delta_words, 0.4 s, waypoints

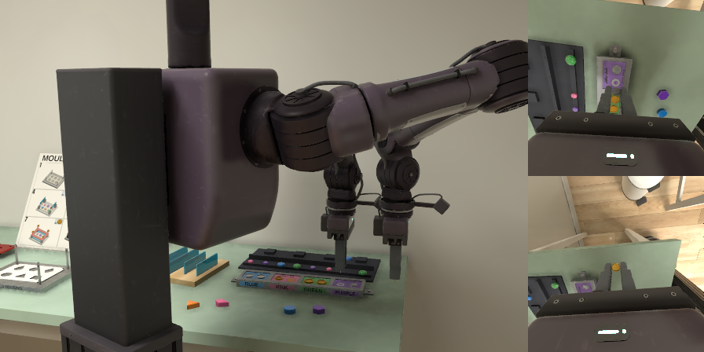R 265 400 1081, 1 100 0, -28 0 -96, 16. L 172 428 1214, 0 100 0, -28 0 -96, 16. Base. Camera 497, 0 18 98, 100 1 0

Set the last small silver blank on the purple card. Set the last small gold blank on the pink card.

R close 4 L down 24 tipaway 0 close 5 B500500500
